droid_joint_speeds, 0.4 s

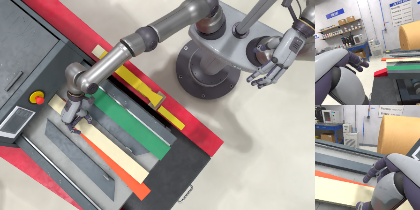R joints 12 54 23 7 51 7, 758 -418 1027, 30 45 -84, 92 -37 13, 20, tips 16 21 137, 25 81 138, 6 35 92, -11 30 82. L joints -84 -12 121 -63 78 107, 271 42 1275, 41 -32 -86, -91 -20 -36, 106, tips 17 12 136, 28 -115 137, 6 -116 138, -18 -116 134. Camera 580 -147 2075, -5 -4 -100, -48 88 -1

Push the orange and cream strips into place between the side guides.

[0.00, -0.01, 0.03, 0.00, -0.02, 0.00, 0.73, 0.000, -0.002, 0.000, 0.000, 0.000, 0.000, 0.000, 0.002, 0.012, 0.000, 0.001, 0.010, 0.00, 0.00, 0.00, 0.00, 0.00, 0.00, 0.00, 0.000, 0.000, 0.000, 0.000, 0.000, 0.000, 0.000, 0.000, 0.000, 0.000, 0.000, 0.000]
